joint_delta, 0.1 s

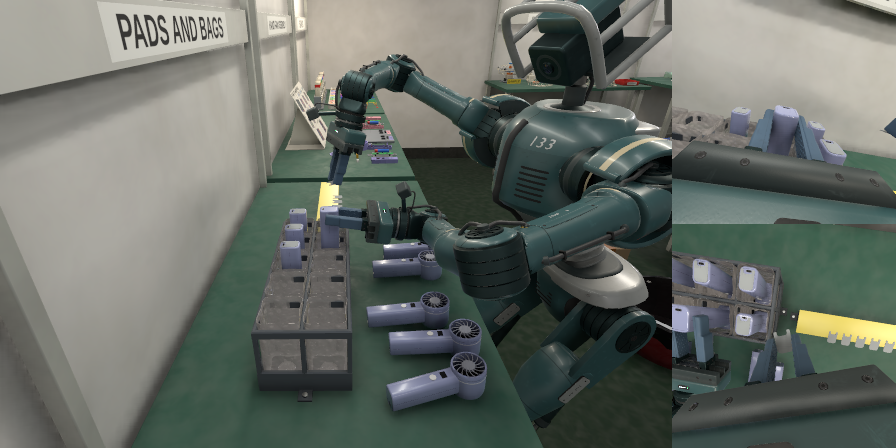R joints 122 41 -107 105 103 -79 49, 481 -158 1023, 26 5 -96, 20 -98 0, 22. L joints 85 19 -110 117 -22 -93 106, 515 -10 995, 97 -18 14, -18 -98 -1, 29. Torso joints 318. Base. Camera 620 726 1351, -14 -88 -45, -99 16 -2

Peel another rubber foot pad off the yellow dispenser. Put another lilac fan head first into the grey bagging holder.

R492418498456500503590494 L475490474476473498523491 T502 B500500500
